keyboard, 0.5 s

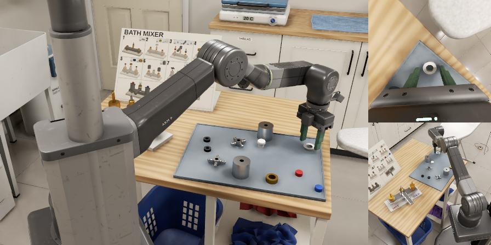R 414 702 1064, 0 100 0, 51 0 -86, 52. Base. Camera 737, 0 51 86, 100 0 0

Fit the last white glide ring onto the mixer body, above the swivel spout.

> f12 s1
